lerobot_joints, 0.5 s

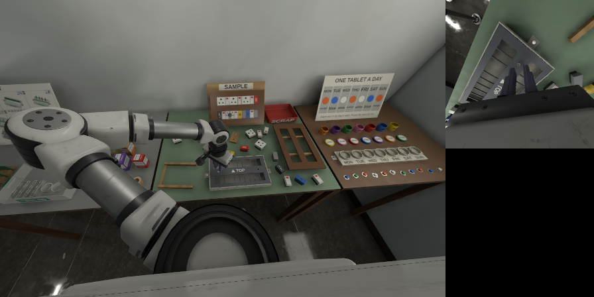R joints -59 108 109 133 89 65 149, 585 -12 69, 0 1 -100, 63 78 0, 16. Torso joints 666. Base. Head -4 53. Camera 244 -6 650, 61 -5 -79, -8 -100 0
{"j1.pos": -59.4, "j2.pos": 108.2, "j3.pos": 108.6, "j4.pos": 133.2, "j5.pos": 88.5, "j6.pos": 64.6, "j7.pos": 148.7, "grip.pos": 15, "t1.pos": 666.0, "forward.pos": 0.0, "left.pos": 0.0, "turn_left.pos": 0.0, "pan.pos": -4.4, "tilt.pos": 52.5}

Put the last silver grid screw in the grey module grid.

{"j1.pos": -49.6, "j2.pos": 105.6, "j3.pos": 106.8, "j4.pos": 119.1, "j5.pos": 83.5, "j6.pos": 68.5, "j7.pos": 108.3, "grip.pos": 20, "t1.pos": 666.0, "forward.pos": 0.0, "left.pos": 0.0, "turn_left.pos": 0.0, "pan.pos": -4.5, "tilt.pos": 52.5}
